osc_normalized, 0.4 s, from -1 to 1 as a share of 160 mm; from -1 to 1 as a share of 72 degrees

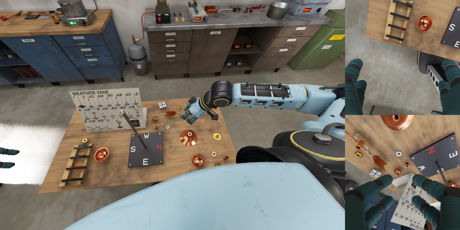R 384 -196 298, 33 31 -89, -68 74 0, 28, tips 19 -22 130, 19 22 130, -19 22 130, -19 -22 130. L 341 452 437, 0 0 -100, 0 -100 0, 112, tips 19 66 131, 19 -66 131, -19 -66 131, -19 66 131. Base. Camera 117 -23 778, 51 -18 -84, -34 -94 0

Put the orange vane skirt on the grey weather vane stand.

[-0.139, -0.218, -0.550, 0.001, 0.001, -0.030, 0.42, 0.000, -0.044, 0.013, 0.000, 0.059, 0.013, 0.000, 0.059, 0.013, 0.000, -0.058, 0.013, 0.000, 0.000, 0.000, 0.000, 0.000, 0.000, -1.00, 0.000, 0.000, 0.000, 0.000, 0.000, 0.000, 0.000, 0.000, 0.000, 0.000, 0.000, 0.000, 0.000, 0.000, 0.000]
